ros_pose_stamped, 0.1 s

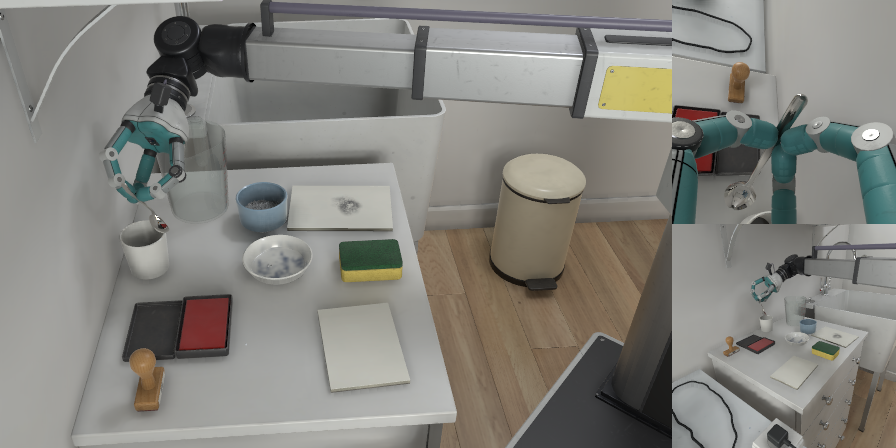R 687 -625 193, 77 41 -49, 42 -90 -8, 4, tips 0 -14 132, 5 4 132, -8 5 132. Camera 1058 67 699, -60 -53 -60, -66 75 -1
pose: {position: {x: 0.6866, y: -0.6250, z: 0.1931}, orientation: {x: -0.848, y: -0.167, z: -0.481, w: 0.145}}
gripper: {position: 0.0037}
thumb: {thumb_x: 0.0000, thumb_y: -0.0137, thumb_z: 0.1324}
index: {index_x: 0.0046, index_y: 0.0041, index_z: 0.1320}
middle: {middle_x: -0.0084, middle_y: 0.0048, middle_z: 0.1315}

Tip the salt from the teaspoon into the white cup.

pose: {position: {x: 0.6963, y: -0.6051, z: 0.1730}, orientation: {x: -0.878, y: -0.122, z: -0.425, w: 0.182}}
gripper: {position: 0.0000}
thumb: {thumb_x: 0.0000, thumb_y: -0.0112, thumb_z: 0.1304}
index: {index_x: 0.0009, index_y: 0.0010, index_z: 0.1289}
middle: {middle_x: -0.0058, middle_y: 0.0041, middle_z: 0.1298}
